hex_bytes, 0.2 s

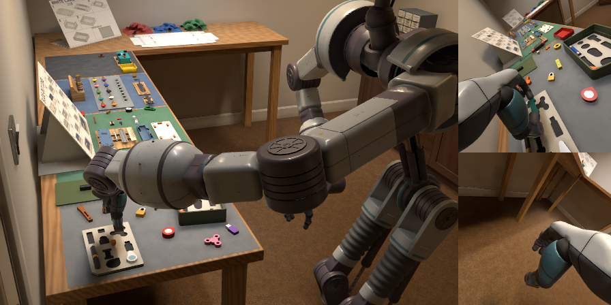R 306 1162 1683, 0 100 1, -71 -1 70, 60, tips 21 18 153, 30 98 155, 6 98 154. L -282 767 1089, 0 100 -1, 35 -1 -94, 20, tips 24 -30 133, 25 -85 135, 8 -56 79. Base. Camera 1676, 1 45 89, 100 -2 0

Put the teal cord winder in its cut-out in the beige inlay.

8008008008008008007ED8008008008008008008008008007139D486280E800799F5C800800800800800800800800800800800800
